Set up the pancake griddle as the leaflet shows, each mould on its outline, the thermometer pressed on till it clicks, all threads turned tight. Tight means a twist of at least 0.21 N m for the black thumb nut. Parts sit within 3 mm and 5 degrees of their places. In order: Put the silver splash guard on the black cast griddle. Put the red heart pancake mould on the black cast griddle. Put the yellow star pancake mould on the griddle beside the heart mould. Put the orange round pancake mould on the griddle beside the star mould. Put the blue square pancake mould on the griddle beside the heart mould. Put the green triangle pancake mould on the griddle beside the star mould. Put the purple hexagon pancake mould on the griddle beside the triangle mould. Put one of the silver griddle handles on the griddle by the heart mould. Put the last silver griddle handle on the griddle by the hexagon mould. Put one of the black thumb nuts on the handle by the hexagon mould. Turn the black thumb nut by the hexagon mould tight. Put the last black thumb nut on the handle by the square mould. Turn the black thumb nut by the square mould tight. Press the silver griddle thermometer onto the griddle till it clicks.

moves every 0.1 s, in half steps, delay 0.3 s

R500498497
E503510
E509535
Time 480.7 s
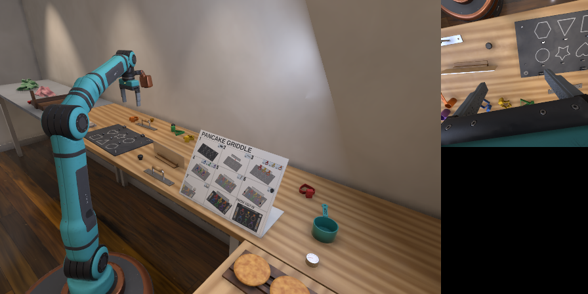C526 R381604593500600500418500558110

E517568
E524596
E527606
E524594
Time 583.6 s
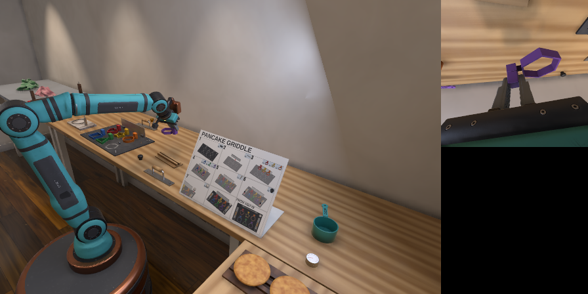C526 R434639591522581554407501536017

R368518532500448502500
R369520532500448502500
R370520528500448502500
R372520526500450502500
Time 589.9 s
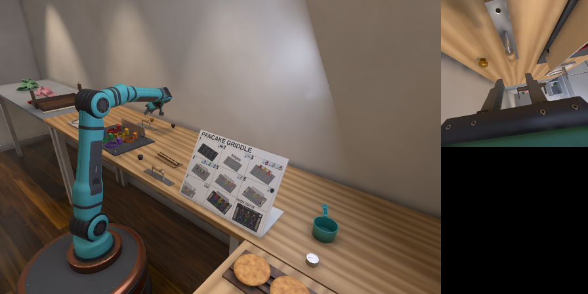C526 R376646682438566543443500418042

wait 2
R492518503
R481540508
R470566516
R465576520
R469570519501500502500
R476556514
R484536509
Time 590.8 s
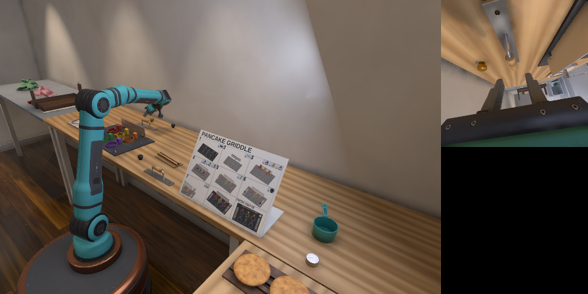C526 R372653684438566543443500418042

R489522505
hold
hold
R501498497
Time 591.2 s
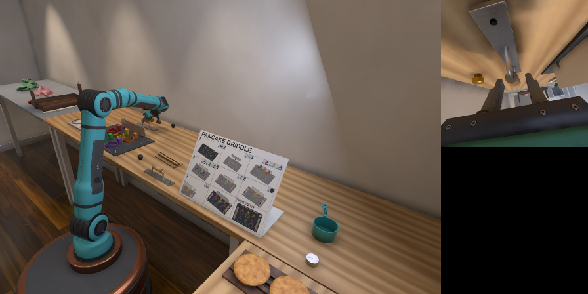C526 R368663687438565543443500418042

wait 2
R501496497500500500460
R501496497500500500460
R501496497500500500466
hold
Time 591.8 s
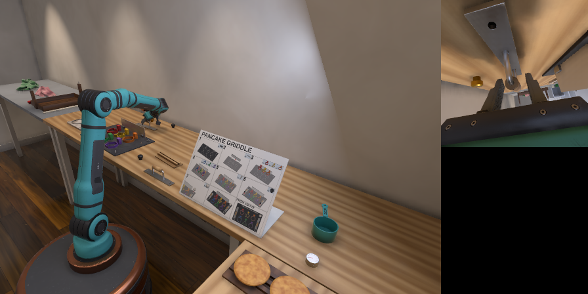C526 R368664687438565543443500418042

R499484498
R498458497
R482428491502510499500
R456406479502524499500
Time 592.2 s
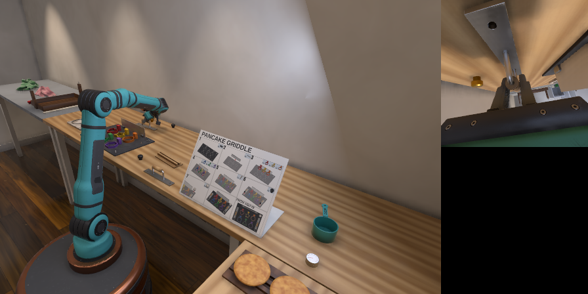C526 R368664687438565543443499418020

R432398470502536499500
R419398464500544500500
R418404463501548502500
R421412463501548501500
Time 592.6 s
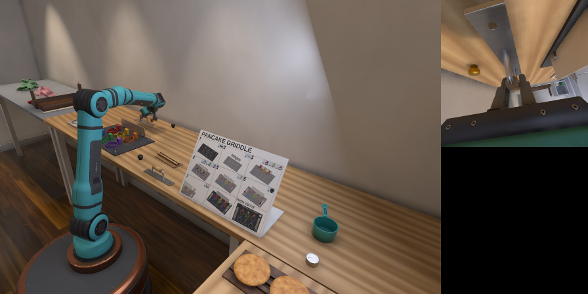C526 R362651685443566549434500425020

R425424464502548501500
R431436468502548501500
R436450470502550501500
R442462473500550500500
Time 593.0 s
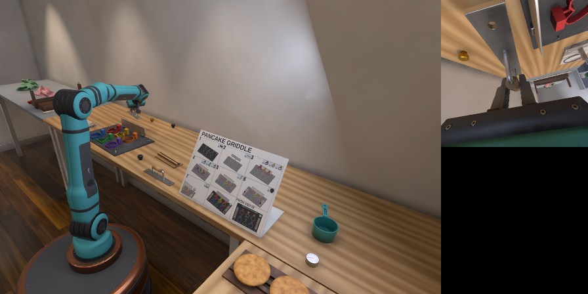C526 R348637680459566563416500446020

R446472473500548500500
R451480476500548500500
R454486478502548501500
R456494478502548500500
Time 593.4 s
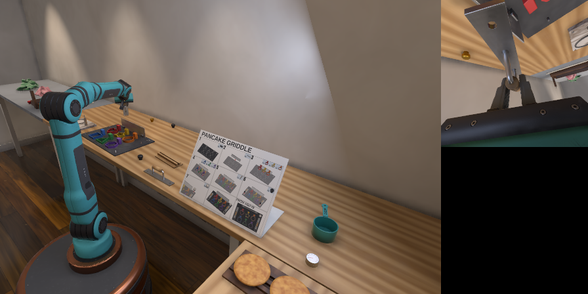C526 R338630675479566572404500472019

R453502477502548500500
R452508477502548500500
R446514476502548500500
R442520474502548500500
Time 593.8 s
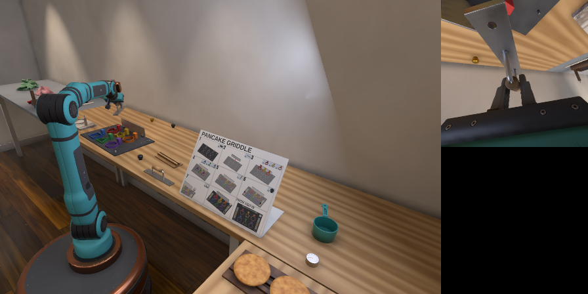C526 R330630672500566575400500500019

R433528471502550500500
R426538469500550500500
R415550466500550500500
R408562464500548500500
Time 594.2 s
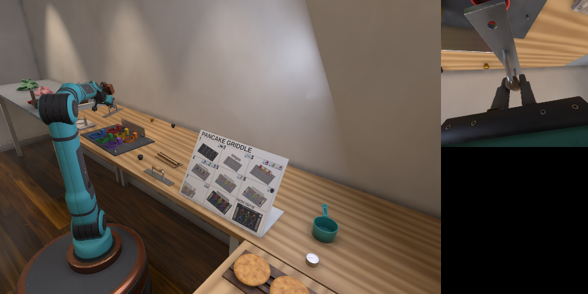C526 R320634668521565573404500528019

R407570466500546500500
R414572467500540500500
R436570474500530500500
R463562483500518500500
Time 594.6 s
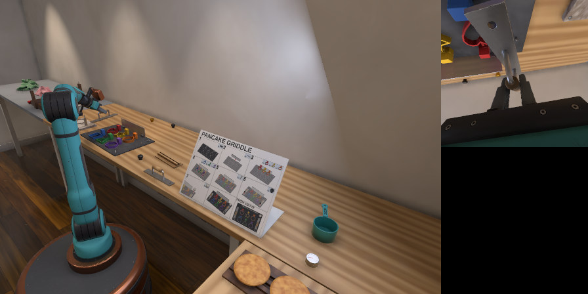C526 R305643663541565564416500554019

R487544490
R499524496
hold
hold
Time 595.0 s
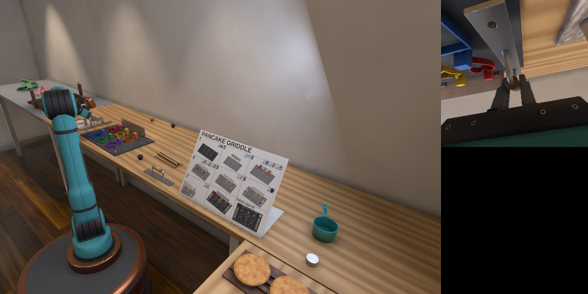C526 R297655660549565558424500565019

hold
hold
R497498497
R497500497
R499504498501500502500
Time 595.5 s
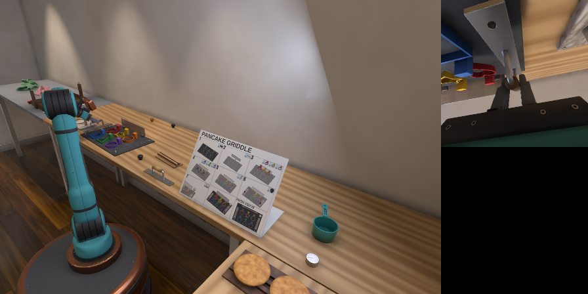C526 R297656660549565558424500565019

R499506498
R500512497
R500516497
R500516497
R500514497
